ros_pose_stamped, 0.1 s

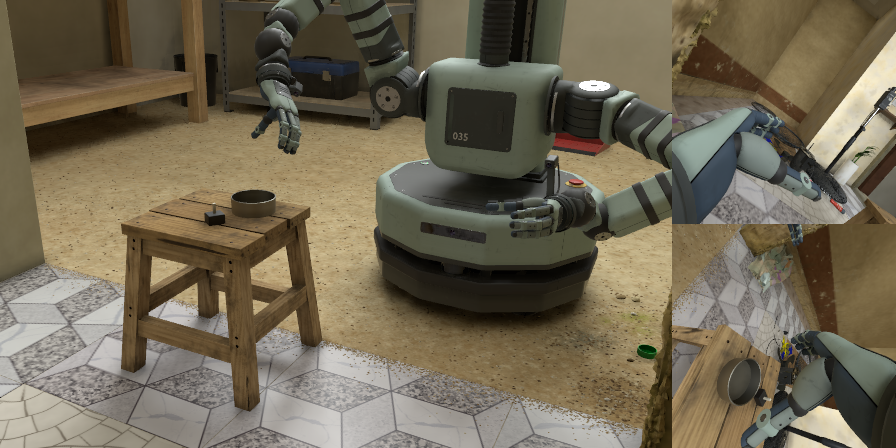R 499 -281 404, 38 -20 -90, 46 89 0, 81, tips 13 -28 93, 17 103 95, 4 104 96, -11 104 94. L 490 150 347, 59 -81 3, -80 -59 -14, 81, tips 13 10 103, 18 -89 104, 3 -89 105, -11 -90 102. Camera 1511 370 699, -83 -43 -35, -46 89 1
right_pose: {position: {x: 0.4994, y: -0.2808, z: 0.4037}, orientation: {x: 0.230, y: 0.948, z: -0.051, w: 0.214}}
right_gripper: {position: 0.0806}
right_thumb: {thumb_x: 0.0125, thumb_y: -0.0275, thumb_z: 0.0926}
right_index: {index_x: 0.0174, index_y: 0.1030, index_z: 0.0949}
right_middle: {middle_x: 0.0037, middle_y: 0.1039, middle_z: 0.0961}
right_ring: {ring_x: -0.0106, ring_y: 0.1042, ring_z: 0.0935}
left_pose: {position: {x: 0.4903, y: 0.1499, z: 0.3466}, orientation: {x: 0.597, y: -0.358, z: 0.662, w: 0.278}}
left_gripper: {position: 0.0806}
left_thumb: {thumb_x: 0.0126, thumb_y: 0.0103, thumb_z: 0.1033}
left_index: {index_x: 0.0178, index_y: -0.0890, index_z: 0.1043}
left_middle: {middle_x: 0.0033, middle_y: -0.0895, middle_z: 0.1053}
left_ring: {ring_x: -0.0106, ring_y: -0.0901, ring_z: 0.1021}

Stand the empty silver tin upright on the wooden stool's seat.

right_pose: {position: {x: 0.4680, y: -0.2757, z: 0.4252}, orientation: {x: 0.230, y: 0.948, z: -0.050, w: 0.213}}
right_thumb: {thumb_x: 0.0125, thumb_y: -0.0255, thumb_z: 0.0946}
right_index: {index_x: 0.0173, index_y: 0.1031, index_z: 0.0948}
right_middle: {middle_x: 0.0038, middle_y: 0.1040, middle_z: 0.0960}
right_ring: {ring_x: -0.0105, ring_y: 0.1045, ring_z: 0.0935}
left_pose: {position: {x: 0.4903, y: 0.1496, z: 0.3469}, orientation: {x: 0.597, y: -0.358, z: 0.662, w: 0.278}}
